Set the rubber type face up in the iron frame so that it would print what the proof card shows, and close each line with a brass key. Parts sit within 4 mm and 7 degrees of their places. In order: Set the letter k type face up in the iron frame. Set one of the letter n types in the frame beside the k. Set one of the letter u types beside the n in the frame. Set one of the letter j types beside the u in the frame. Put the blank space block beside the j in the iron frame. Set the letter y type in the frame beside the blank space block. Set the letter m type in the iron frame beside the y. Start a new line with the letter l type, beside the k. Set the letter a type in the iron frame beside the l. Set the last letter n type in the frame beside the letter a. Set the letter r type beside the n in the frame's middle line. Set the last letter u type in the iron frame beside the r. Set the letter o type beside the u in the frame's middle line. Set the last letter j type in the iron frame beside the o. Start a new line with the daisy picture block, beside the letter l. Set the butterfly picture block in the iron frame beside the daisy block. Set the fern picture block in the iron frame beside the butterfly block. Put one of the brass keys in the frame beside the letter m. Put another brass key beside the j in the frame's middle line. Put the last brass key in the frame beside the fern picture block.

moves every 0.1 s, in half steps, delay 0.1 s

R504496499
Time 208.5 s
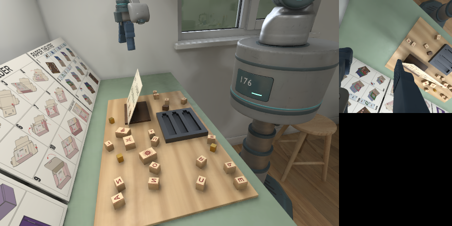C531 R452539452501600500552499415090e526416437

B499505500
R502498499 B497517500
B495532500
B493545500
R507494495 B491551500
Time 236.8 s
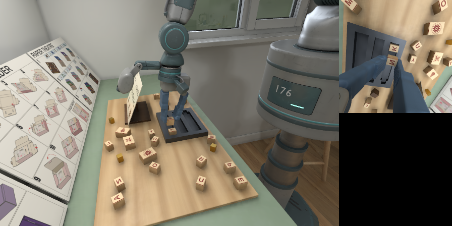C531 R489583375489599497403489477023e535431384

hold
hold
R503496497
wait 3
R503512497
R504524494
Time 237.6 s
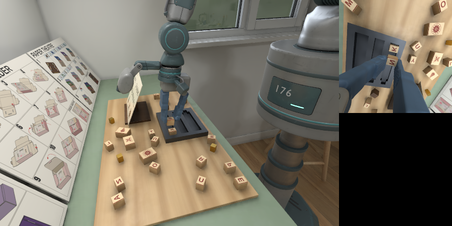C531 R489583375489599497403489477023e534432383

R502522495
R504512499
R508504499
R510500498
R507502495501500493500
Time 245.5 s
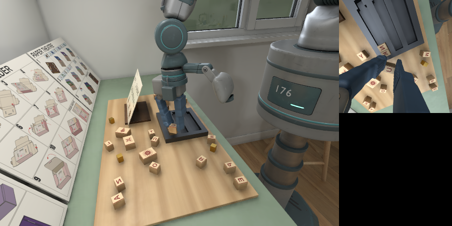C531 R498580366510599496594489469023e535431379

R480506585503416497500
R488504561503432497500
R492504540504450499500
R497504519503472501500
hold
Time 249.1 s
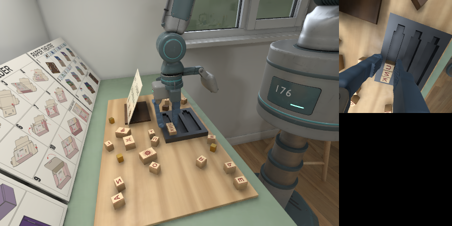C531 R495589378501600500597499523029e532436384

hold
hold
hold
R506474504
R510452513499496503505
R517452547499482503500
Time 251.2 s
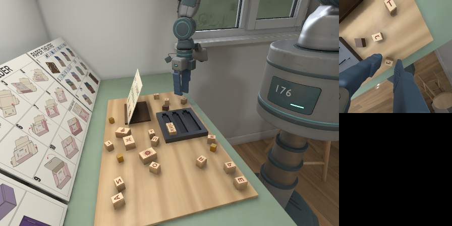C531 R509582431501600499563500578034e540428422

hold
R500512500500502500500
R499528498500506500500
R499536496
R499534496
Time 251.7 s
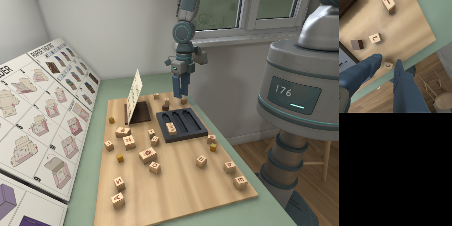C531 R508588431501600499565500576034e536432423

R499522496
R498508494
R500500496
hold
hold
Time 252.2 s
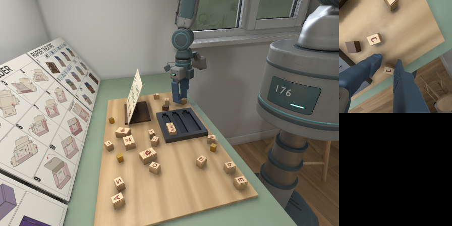C531 R507591430501600500565500576034e534435422

R503498501500500500480
hold
hold
hold
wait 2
R503474497
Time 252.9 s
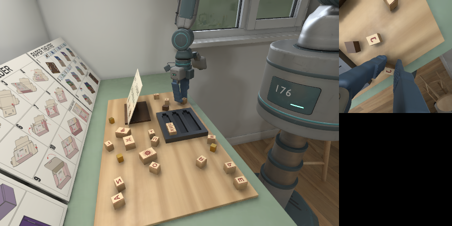C531 R507591430501600499565500576023e534435422

R503450490502502499500
R507444463502514499500
R511452431503526497500
R503470406503534497500
R493486395502538495500
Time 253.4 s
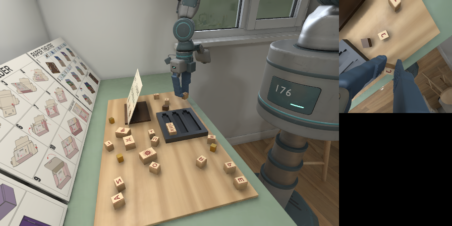C531 R508580420502600502574497567023e539425410

R479496392502538495500
R467500395500538496500
R457504403500538496500
R451506416499536496500
R456508438499530496500
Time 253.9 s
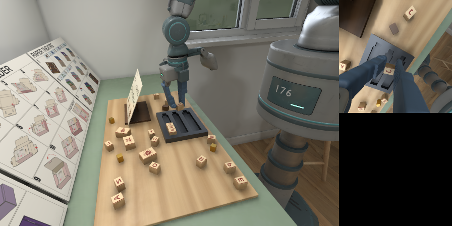C531 R500581393508600504593491536023e535430391

R464508458499522496500
R479506480497512499500
R493502494
hold
hold
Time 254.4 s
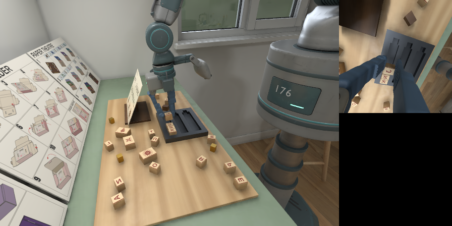C531 R493583385510599502597489523023e532434389

R502498499
hold
hold
hold
R503510501
R501522502
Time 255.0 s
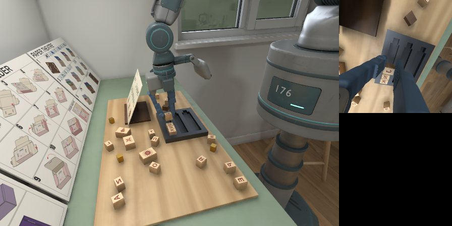C531 R493583385510599502597489523023e532435389

R501522502
R502514499
R499504496501502502500
R498500494
R500500494498500505500
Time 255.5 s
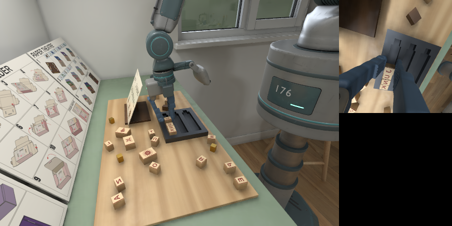C531 R493587385510599502597489523023e530438388

R501502491497500510500
R503502492497500514500
R505502491497500514500
R505500496
R504498499
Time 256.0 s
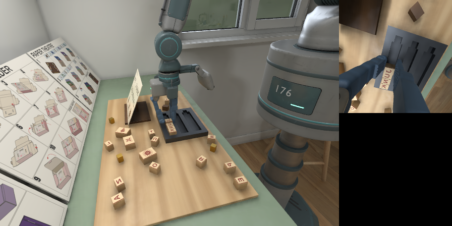C531 R493589384501600500597499523023e531436388

R504498499
hold
R504498499500500500510
R506498500500498500506
hold
R504496500500500500500
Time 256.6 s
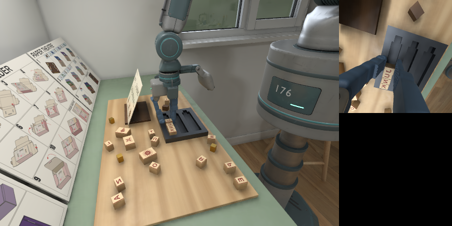C531 R494589384501600500597499523029e531436388

hold
hold
hold
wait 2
R506472504500502500500
R506450515500508500505
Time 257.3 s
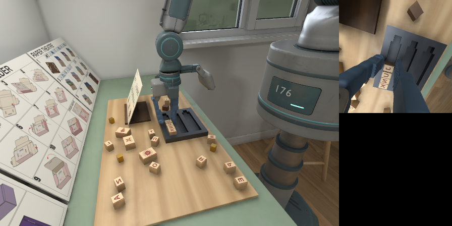C531 R494588384501600500597499523029e532434388

R503452551501528502500
R499470589500548500500
R496488609500558500500
R495500607500556500500
R497508585500546500500
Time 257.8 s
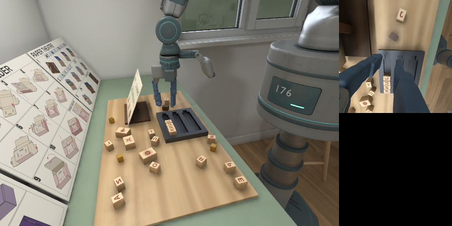C531 R493580403501600500599499486034e535430404

R500510560500534500500
R502508532503520501500
R502504510
hold
hold
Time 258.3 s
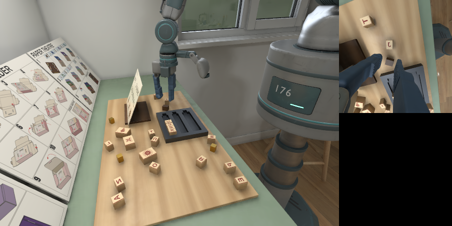C531 R493583414501600500594499465034e534432409

R502496499
hold
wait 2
R503516501500498500500
R503532501
R501540502500498500500
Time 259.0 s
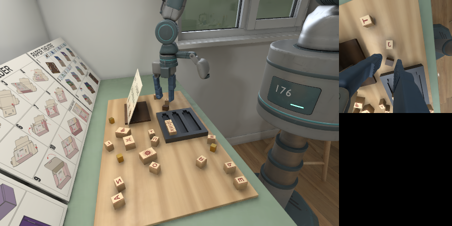C531 R493585414501600500594499466034e532435409

R498534501
R498522501
R498508501
R501500502
hold
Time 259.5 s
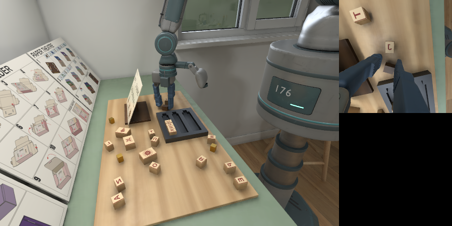C531 R492592415501600500594499467034e529440410

R502496499500500500480
hold
hold
R502498499
hold
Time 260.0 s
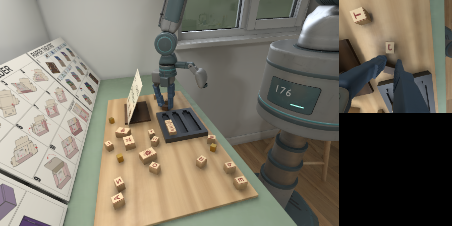C531 R492592415501600500594499467023e529440410

hold
R502478499
R505458496500498500500
R519444482499488498500
R531446464499476496500
R534464439500462494500
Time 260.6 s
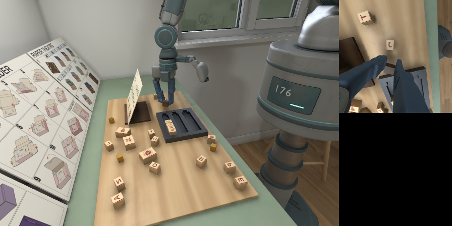C531 R494583412501600500596499473023e534431407

R526484421499452492500
R505500416499450492500
R485506424499454492500
R473508444500464494500
R475508465499476496500
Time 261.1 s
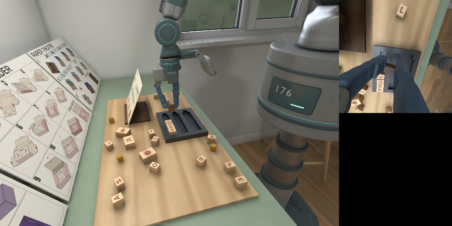C531 R495582393509600502599491515023e533433393

R486506482500488500500
hold
R502498499
R502498499498500501500
R502498499
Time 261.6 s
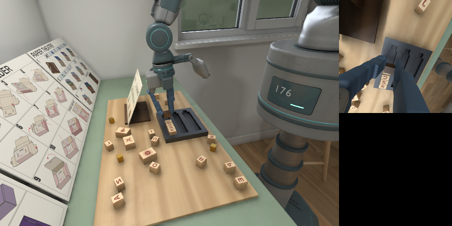C531 R492583389509600502597490523023e532434392

hold
hold
R502510499
R502522499
R502522499
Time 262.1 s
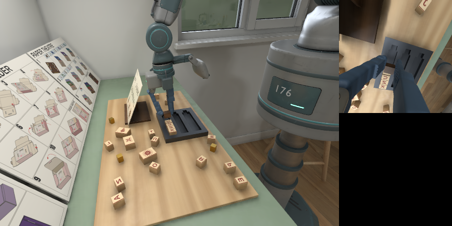C531 R492585389509600502597490523023e530437392

R502512499
R499504496
R498500494
R500500494500500504500
R503500492497500510500
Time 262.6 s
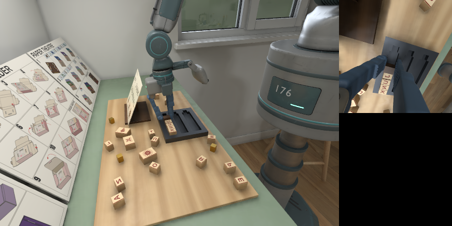C531 R492588389509600502597490523023e529438391

R504500490496500512500
R505500491498500512500
hold
hold
R504498499
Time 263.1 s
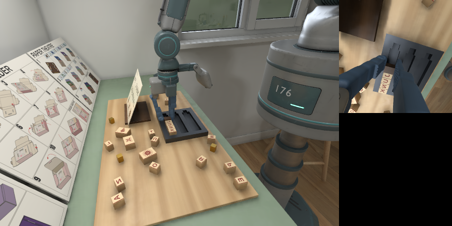C531 R492589388501600500597499523023e530437391

hold
R504498499498500501510
R506498500500500500506
R508498499
hold
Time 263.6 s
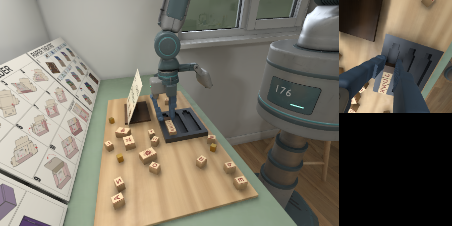C531 R493589387501600500597499523029e530436391

hold
hold
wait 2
R504476500
R503454497501498502500
R486448475509496505500
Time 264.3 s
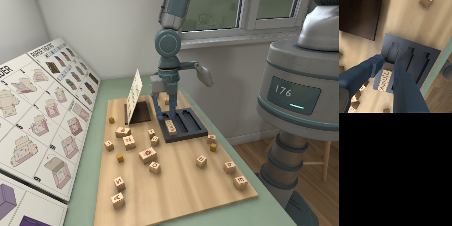C531 R493584387501600500597499523029e533433391

R467458451517494506500
R454478434524492506500
R452498433524490506500
R460508447520492507500
R473508464516494507500
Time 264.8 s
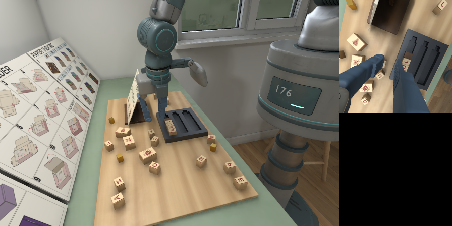C531 R481580373495598519595499530029e534435374

R488504481
R497502493
R502500499501500502500
hold
hold
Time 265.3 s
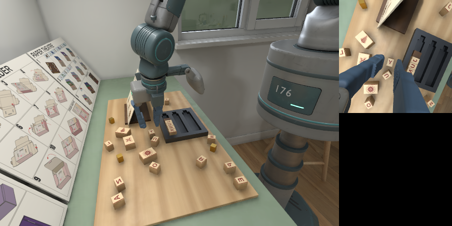C531 R480581370493597523595499531029e534438371

hold
hold
R503512501
R501528502500498500500
R498542501
R497542499
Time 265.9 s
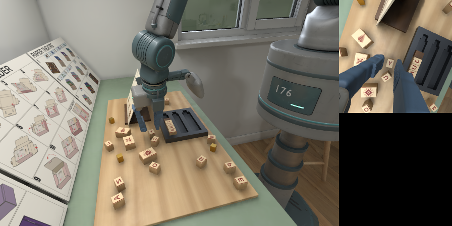C531 R479587370493597523595499532029e531442371

R497530499
R497512497
R499500498
hold
R502496499500500500480
hold
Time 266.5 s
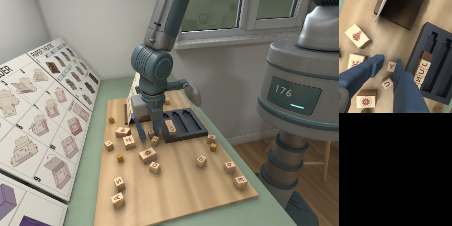C531 R478592370493597523595499532029e529446370

hold
hold
hold
hold
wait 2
R502470499
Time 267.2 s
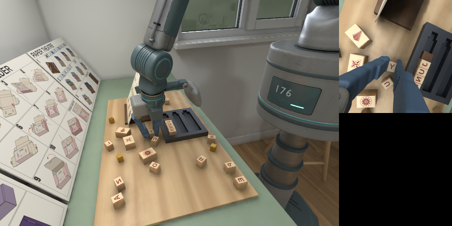C531 R478592370493597523595499532017e529446370

R509446494500498500500
R532442466500486500500
R556456437500472500500
R571478418500464500500
R572498415500464500500
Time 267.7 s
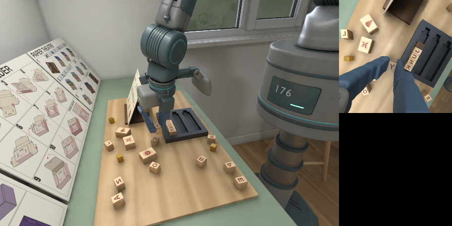C531 R488581358489597521587500549017e539434363

R559510431500470500500
R542512453499478498500
R523514478499488498500
R508516493
R502524499
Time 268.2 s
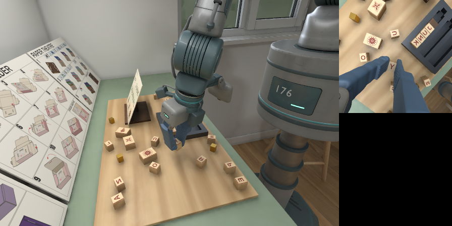C531 R497584347486597519578499563017e542435355

R501530502
R501528502
R503518501
R503512501
R503508501
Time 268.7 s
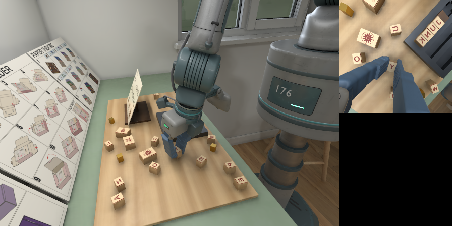C531 R497591347486597519578499563017e540440354

hold
hold
R503500501500500500510
R503500501500500500508
hold
hold
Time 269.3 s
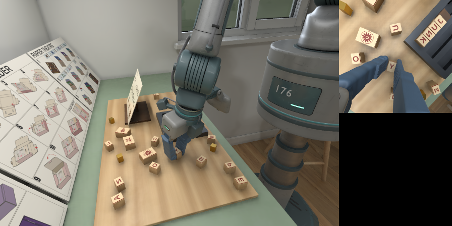C531 R497592347486597519578499563025e539441354

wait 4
R501498502
hold
hold
hold
R503470503
R505444502498506501509
R509444501495536498500
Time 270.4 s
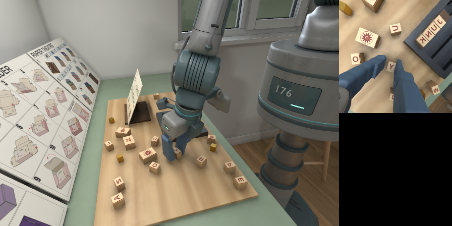C531 R497588347486597519578499562025e541436355

R510462498491568493500
R509480494486588493500
R510488492485596495500
R510494492485596500500
R510496492484596502500
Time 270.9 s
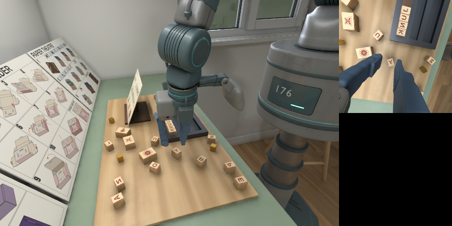C531 R500581346501599513600499496034e541433359

R509498494484592504500
R508500493487586505500
R506504493490568506500
R503506497493548505500
R502506499497526503500
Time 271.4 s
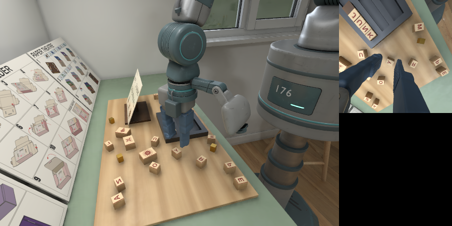C531 R501582344502600501569500427034e540432362

R502502499498510501500
hold
R503498501
hold
hold
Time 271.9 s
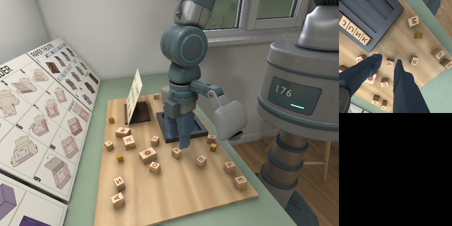C531 R501583344501600500563499422034e540433362

hold
R502512499500498500500
R503528497
R502536499
R499534503
R498522505
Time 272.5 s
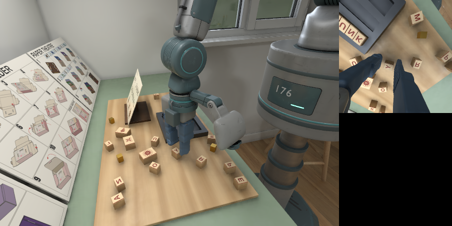C531 R501590344502600500563499422034e537438361

R498508505
R500500504
hold
hold
R502498499501500502480
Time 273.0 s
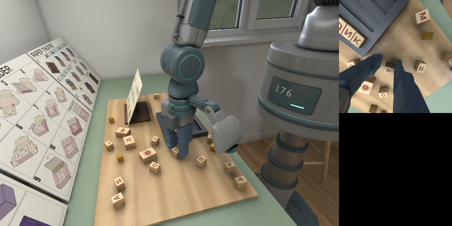C531 R500591345501600500563499423034e536440361

hold
hold
hold
hold
hold
R500472500
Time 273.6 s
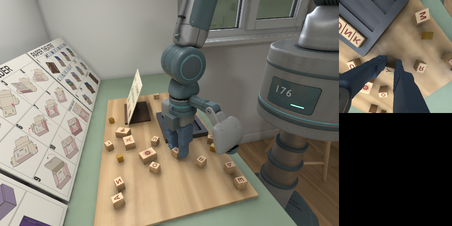C531 R500591345501600500563500423023e536439361

R502448506500496500500
R513444538499474498500
R519456574499450496500
R513472603496438495500
R503486615498436494500
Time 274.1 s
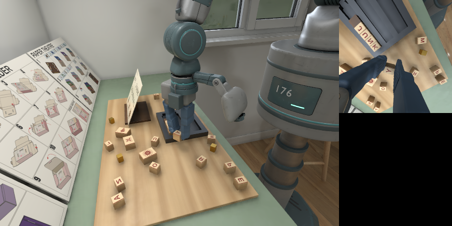C531 R503580358503600498584497446023e539429372

R491498618500434496500
R479502614503432497500
R467504606503434497500
R459504596503438497500
R461508574503450497500
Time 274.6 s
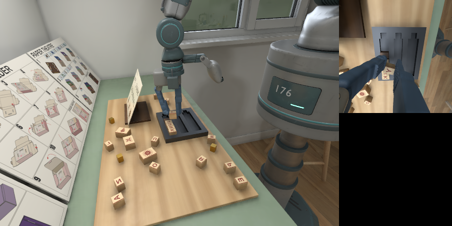C531 R496581387508600499600492505023e534431391

R468508549504462499500
R481506523503478501500
R496502506
hold
hold
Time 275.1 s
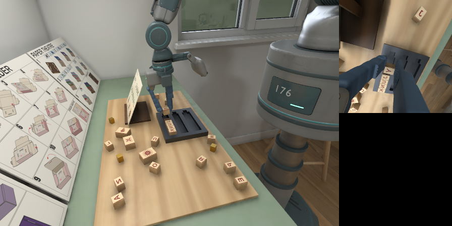C531 R491583394508600502597492523023e532434395

hold
hold
R502498499
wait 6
R502510499
R502522499
R502520499
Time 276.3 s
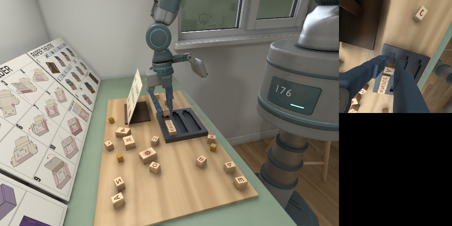C531 R491585394508600502597491523023e530436395

R502512499
R499504496
R495500493
R499500492500500504500
R503502492499500509500
